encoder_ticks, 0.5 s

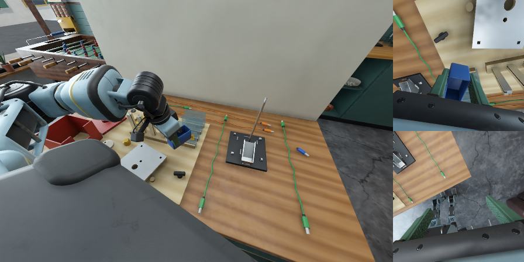R joints 148 54 -86 107 -57 114 -120, 378 -281 406, -1 0 -100, 0 -100 0, 110. L joints 94 71 -70 135 -101 88 48, 391 291 144, 22 -5 -98, 24 97 1, 39. Torso joints 453. Base. Head 32 45. Camera 154 43 521, 60 37 -71, 53 -85 0
3728,2668,1064,3262,1397,3349,687,110,3116,2859,1256,3582,903,3054,2592,39,453,0,0,2048,2413,2562

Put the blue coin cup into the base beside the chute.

3729,2668,1065,3262,1397,3350,687,110,3248,2705,1313,3449,933,3126,2420,1,453,0,0,2048,2413,2562
